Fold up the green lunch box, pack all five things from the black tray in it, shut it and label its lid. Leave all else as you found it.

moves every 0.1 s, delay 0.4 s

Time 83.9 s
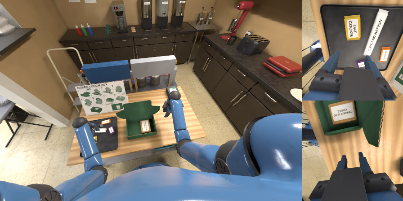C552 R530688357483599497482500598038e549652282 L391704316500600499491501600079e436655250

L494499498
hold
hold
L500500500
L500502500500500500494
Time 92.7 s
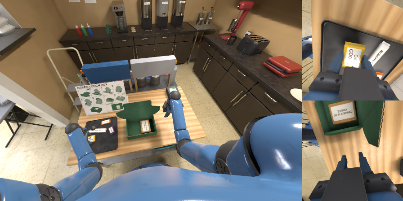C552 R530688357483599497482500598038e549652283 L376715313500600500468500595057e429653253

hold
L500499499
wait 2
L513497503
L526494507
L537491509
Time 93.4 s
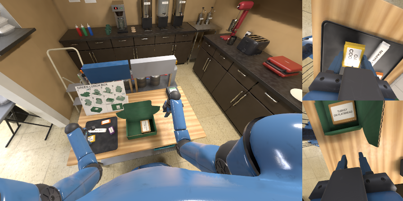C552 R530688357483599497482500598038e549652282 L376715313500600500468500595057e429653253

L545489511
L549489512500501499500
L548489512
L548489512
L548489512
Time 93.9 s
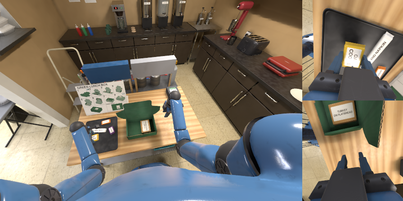C552 R531688357483599497482500598038e549652282 L386713315499600500468500595057e434654251

L548489512
L548489512500501500500
L548489512
L548490512500501499500
L549492513500502499500
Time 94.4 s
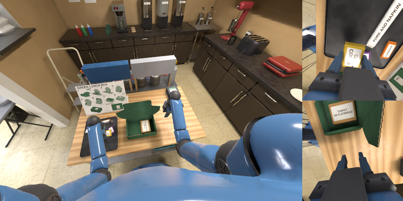C552 R530688357483599497482500598038e549652282 L412707322499600500469500595057e441655248

L549495513500504499500
L549498513500505499500
L549499513500505499500
L547502512500505499500
L542509511500505499500
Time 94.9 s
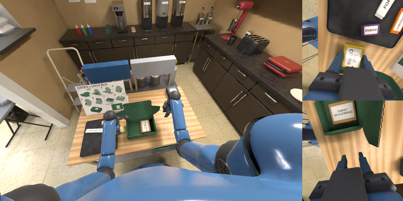C552 R530688357483599497482500598038e549652282 L439701329499600500471500596057e445655250

L526526507
L509541503
L501542500
L499535500501500500500
L499526500
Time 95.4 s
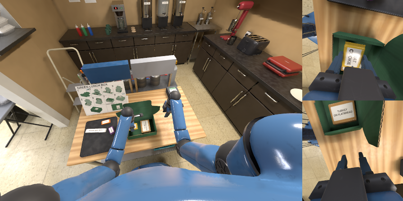C552 R530688357483599497482500598038e549652282 L464703335500600500481500598057e450654257

L500518500501500500514
L500509500500500500510
L500503500500500500500
hold
hold
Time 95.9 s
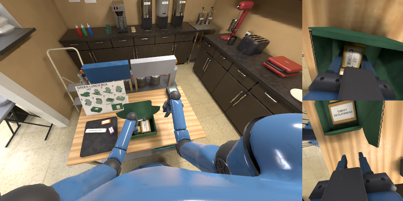C552 R531688357483599497482500598038e549652282 L467723336500600500481500598057e451653258

hold
hold
hold
L500484500
L500467500
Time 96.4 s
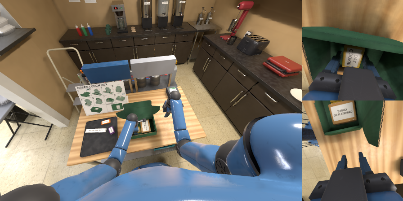C552 R530688357483599497482500598038e549652282 L467725336500600500481500598067e451653259

L500455500
L497451499500500500494
L486456498
L473468498
L459484497
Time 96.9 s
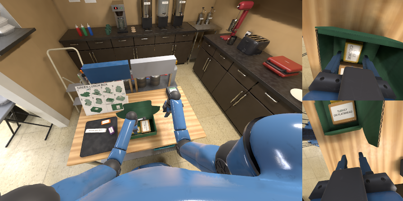C552 R530688357483599497482500598038e549652282 L467716336500600500481500598067e451653258

L449496497
L446502497
L446502496500499501500
L447502496
L447502497
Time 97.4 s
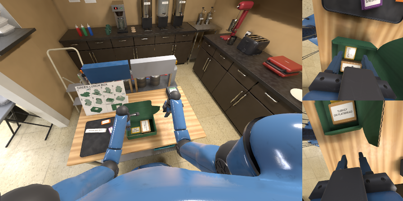C552 R530688357483598497482500598038e549652282 L453698335500600500481500598061e448654257

L446503498
L447503502500499500500
L453504515500497500500
L459506529500496501500
L465507539500495501500
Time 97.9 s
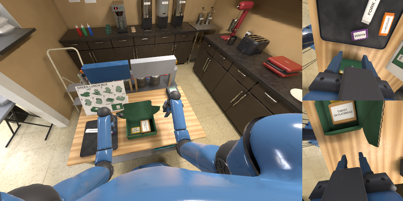C552 R530688357483599497482500598038e549652283 L423700333500600500480500598061e442654256

L470507542500494501500
L478505535500495501500
L485503524
L492501513501499501500
L498499504501499500500
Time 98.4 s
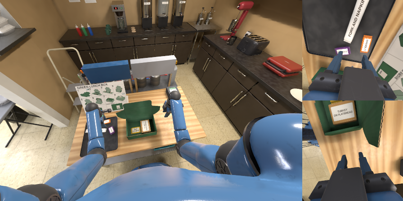C552 R531688357483599497482500598038e549652282 L400703346501600500474500596061e432648270

hold
hold
L500515501500500500494
L500529502
L500534502500499501500
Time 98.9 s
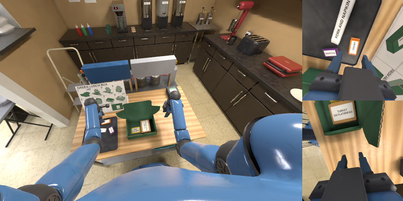C552 R530688357483599497482500598038e549652282 L394704355500600500470500595061e426641282

L500534503
L500529501501500500494
L500521500501500500493
L500511500
L501503500
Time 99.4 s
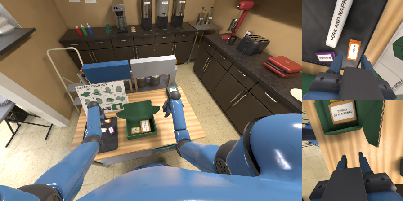C552 R530688357483599497482500598038e549652282 L395717356500600500469500595055e425639284

hold
L500500499500500500494
hold
L500499500500500500494
hold
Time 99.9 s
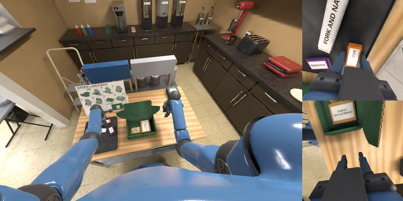C552 R530688357483599497482500598038e549652282 L395725356500600500469500595048e424636288

L500500500500500500494
hold
L500498500500500500494
L500493500
L500487500
L500480500
L500478499
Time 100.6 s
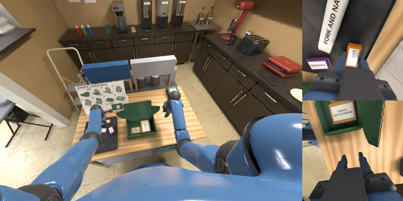C552 R530688357483599497482500598038e549652282 L395725356500600500469500595039e424636288

L500486499
L500495499
hold
hold
hold
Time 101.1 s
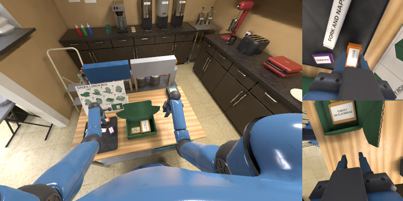C552 R530688357483599497482500598038e549652282 L395717356500600501469499595039e425639284

hold
L507494488
L515487474
L521483463500501500500
L524480458
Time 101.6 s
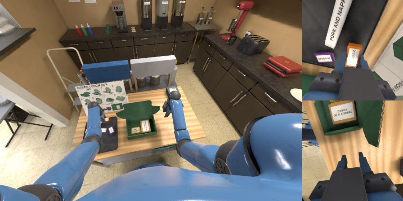C552 R530688357483599497482500598038e549652282 L395716356500600500469500595039e425639284

L525480455499501500500
L527481458
L536485470499501499500
L545490484499502499500
L550495497499502500500
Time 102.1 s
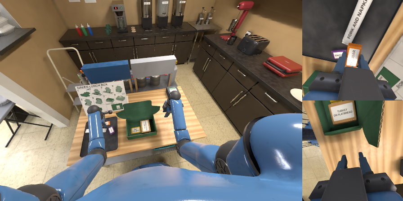C552 R530688357483599497482500598038e549652282 L403709342499600501470499595039e433649267

L553498506500502500500
L554499509500502499500
L554500509500502499500
L554499509500503499500
L554499509
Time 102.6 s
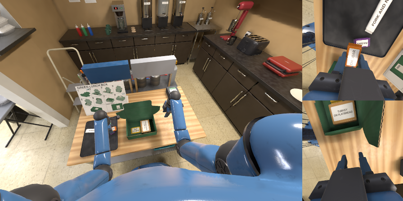C552 R530688357483599497482500598038e549652283 L424702329499600500472500596039e442655252

L554499510500502500500
L554499510500502500500
L554499510500502499500
L552501509500502499500
L545510508501502499500
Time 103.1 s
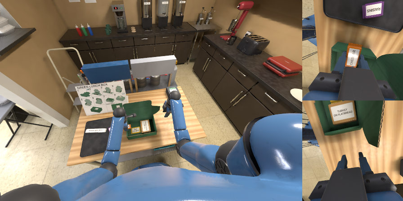C552 R530688357483599497482500598038e549652282 L453701334499600500476500597039e448654255

L535521506501502499500
L519531503
L506535501
L501529501
L500519500500500500514
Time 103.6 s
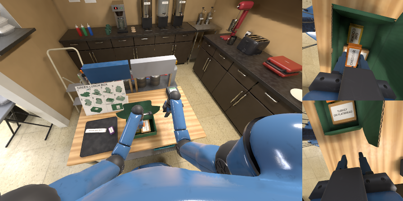C552 R530688357483599497482500598038e549652282 L481703339499600500480500598039e456651263

L500510500500500500510
L500504500
hold
hold
hold
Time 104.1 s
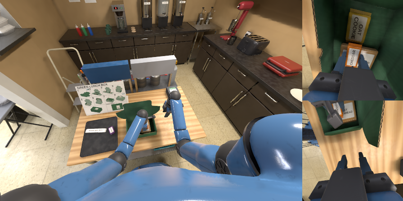C552 R531688357483599497482500598038e549652282 L486719340500600500481500598039e458650266

hold
hold
L499486500
L499469499500500500514
L498456499
L493454497500501500500
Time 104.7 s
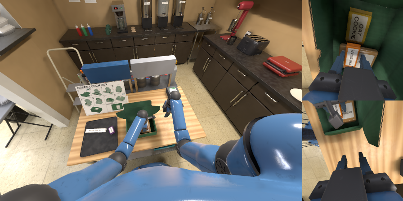C552 R530688357483599497482500598038e549652283 L486719340500600500481500598049e458650266

L477468492500507500500
L461487487499514501500
L452498484499517501500
L449502484500517500500
L449503484500516500500
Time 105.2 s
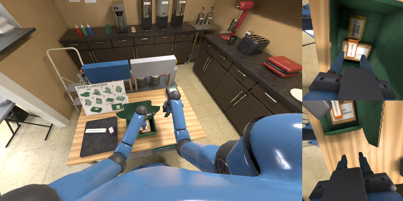C552 R530688357483599497482500598038e549652282 L484702339500600501482499598059e457651264

L450503484500516501500
L452503487500517501500
L456503492499518501500
L462504498499518501500
L468504503500518500500
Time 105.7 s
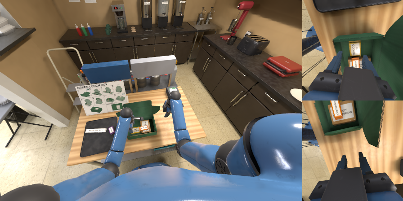C552 R531688357483599497482500598038e549652282 L460700332500600500511499599063e449655253

L471503507500518500500
L472503508500519501500
L472503508500519501500
L472503508500518501500
L473504508500518501500
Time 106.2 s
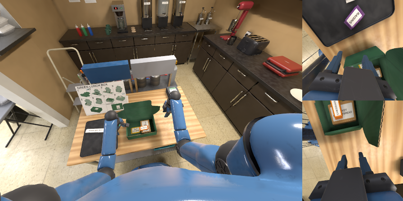C552 R530688357483599497482500598038e549652283 L437702328500600500544500590063e445655250

L473504507500518500500
L475503507500516500500
L479502506500514500500
L488501503500508501500
hold
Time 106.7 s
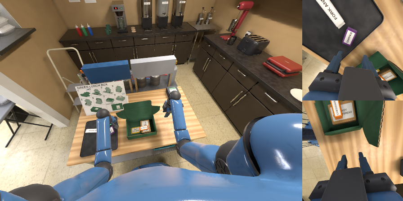C552 R530688357483599497482500598038e549652282 L422704333500600500572500569063e441654256

hold
L501499500500500500500
hold
L500507500500500500494
L499521499
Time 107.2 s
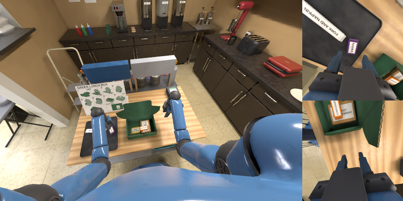C552 R531688357483599497482500598038e549652282 L413705335500600500585501553063e438653259

L499530498501500499500
L500533498
L500530499501500500494
L500525500
L500516500
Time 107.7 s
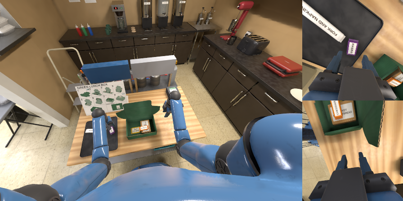C552 R530688357483599497482500598038e549652282 L413709335500600500585501553063e438653259

hold
L501501499
L501500499500500500494
hold
L500499500500500500494
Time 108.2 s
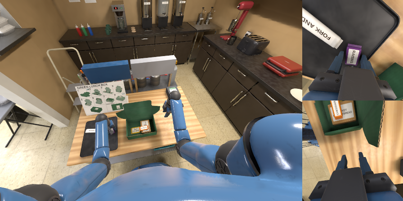C552 R530688357483599497482500598038e549652282 L413724335500600501585499553055e438653259

hold
L500500500500500500494
hold
L500499500
L500493500
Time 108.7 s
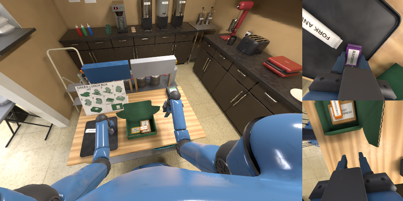C552 R530688357483599497482500598038e549652283 L413724335500600501585499553043e438653259

L500486500500500500494
L500481500
L500478499
L500485499
hold
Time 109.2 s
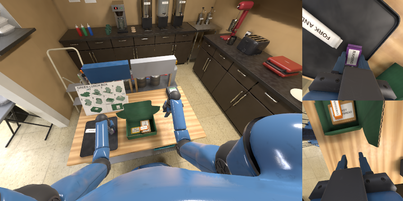C552 R530688357483599497482500598038e549652282 L413723335500600501585499553042e438653259

hold
hold
hold
L511489497500505500500
L523479493500510500500
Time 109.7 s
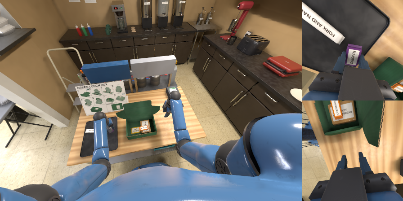C552 R530688357483599497482500598038e549652283 L413715334500600501585499553041e438653258

L531473490500514500500
L537472490500516500500
L544478496500513500500
L548486503499509500500
L550493508499507499500
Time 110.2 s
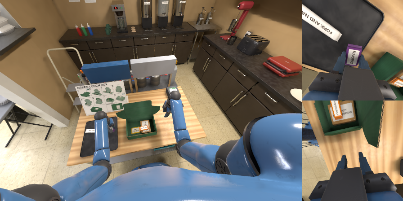C552 R531688357483599497482500598038e549652282 L418711333500600501588500547041e440654256

L550497511500506499500
L550499511500505499500
L548502511500505499500
L536517508
L521533504500502500500
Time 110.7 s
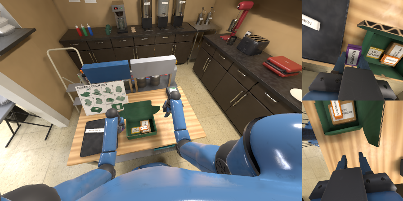C552 R530688357483599497482500598038e549652283 L442701333500600501597500526041e445655254

L508538502
L501535501
L499527500
L500518500501500499515
L500509500501500500510
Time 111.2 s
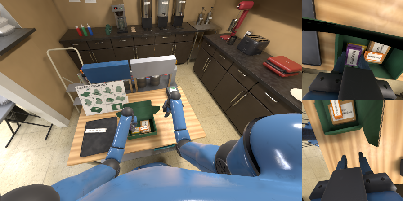C552 R530688357483599497482500598038e549652282 L463708337500600500598500519041e450653258

L500504499500500500500
hold
hold
hold
hold
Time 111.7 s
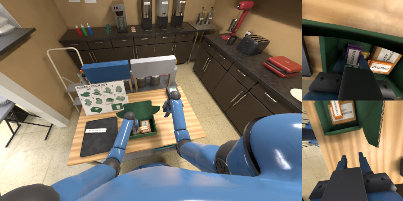C552 R530688357483599497482500598038e549652282 L463721338500600501598500518041e450653259

L500499500
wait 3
L500485500
L500469500
L500459499
L497455499500501500507
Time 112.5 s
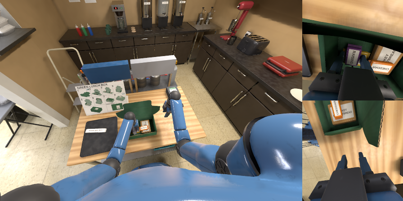C552 R530688357483599497482500598038e549652282 L463721338500600500598500518051e450653259

L486463499500505500500
L472476499499510500500
L461489498499514501500
L454498499500517501500
L451503498500518500500
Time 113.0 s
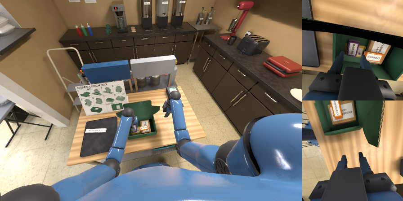C552 R530688357483599497482500598038e549652282 L463705338501600501598499518051e450653258

L451503498500518500500
L451502498500517501500
L451502498500517501500
L452502498500518501500
L453502499500518501500
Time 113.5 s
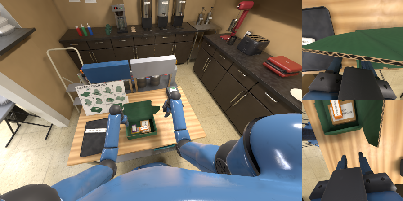C552 R530688357483599497482500598038e549652282 L442699337501600501600499491058e445654258

L460503499500518501500
L468502499500518501500
L475501500500518501500
L480502499500518501500
L482502499500517500500
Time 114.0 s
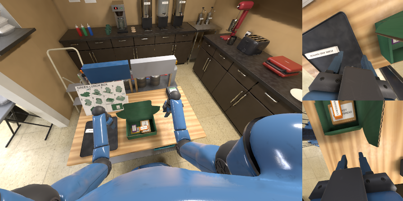C552 R530688357483599497482500598038e549652282 L415700336501600500591499458058e438653260

L482502499500517500500
L482502500501518501500
L481503499501518501500
L481502499500518500500
L482502499500517500500
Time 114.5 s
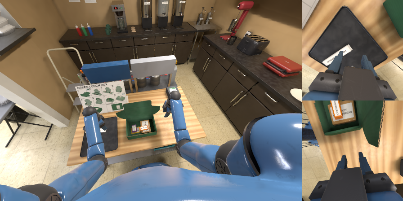C552 R530688357483599497482500598038e549652282 L401702335501600500571499430058e433651263

L482502500500517500500
L482502499500518501500
L482502499500518501500
L482502499500517500500
L482502500500516500500
